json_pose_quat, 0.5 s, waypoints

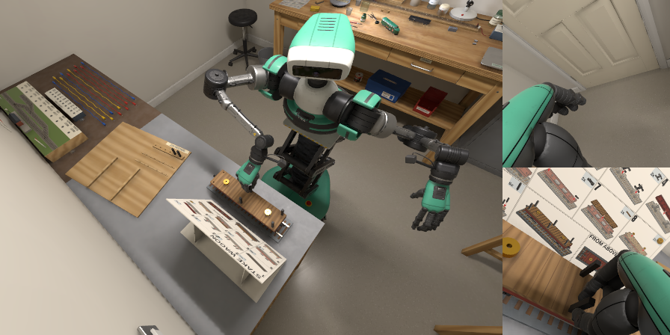R 503 6 952, 4 0 -100, 100 -4 3, 3, tips 16 34 124, 16 57 125, 7 45 62, -10 42 56, -22 42 51. L 240 539 1029, 0 0 -100, -90 -43 1, 96, tips 15 12 123, 21 -106 124, 4 -106 125, -13 -107 122, -28 -104 102. Base. Camera 824 348 1826, -39 -39 -84, -65 76 -5
{"right": {"position": [0.503, 0.006, 0.952], "rotation": [0.010, 0.722, 0.692, 0.014], "gripper": 0.003, "thumb": [0.016, 0.034, 0.124], "index": [0.016, 0.057, 0.125], "middle": [0.007, 0.045, 0.062], "ring": [-0.010, 0.042, 0.056], "little": [-0.022, 0.042, 0.051]}, "left": {"position": [0.240, 0.539, 1.029], "rotation": [0.003, 0.846, -0.533, -0.001], "gripper": 0.096, "thumb": [0.015, 0.012, 0.123], "index": [0.021, -0.106, 0.124], "middle": [0.004, -0.106, 0.125], "ring": [-0.013, -0.107, 0.122], "little": [-0.028, -0.104, 0.102]}, "base": [0.000, 0.000, 0.000]}

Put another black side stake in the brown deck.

{"right": {"position": [0.503, 0.005, 0.984], "rotation": [0.002, 0.705, 0.709, 0.000], "middle": [0.007, 0.045, 0.063], "ring": [-0.010, 0.043, 0.055]}}
